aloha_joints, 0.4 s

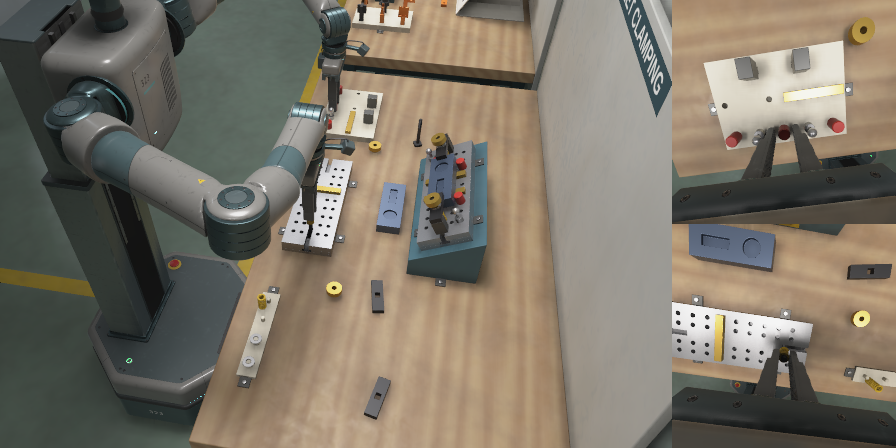R joints 94 32 -98 121 -89 84 -92, 495 -106 941, -1 0 -100, 0 -100 0, 17. L joints 99 72 -112 124 -95 77 -128, 461 402 890, 0 0 -100, 0 -100 0, 31. Torso joints 699. Base. Camera 720 -1077 1936, -11 68 -72, 98 17 1
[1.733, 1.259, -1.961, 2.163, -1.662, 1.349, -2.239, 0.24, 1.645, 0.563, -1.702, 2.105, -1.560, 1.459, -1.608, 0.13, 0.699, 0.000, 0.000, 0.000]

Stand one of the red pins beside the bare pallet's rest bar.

[1.723, 1.262, -1.958, 2.166, -1.673, 1.343, -2.236, 0.00, 1.616, 0.557, -1.745, 2.100, -1.613, 1.419, -1.602, 0.00, 0.703, 0.000, 0.000, 0.000]
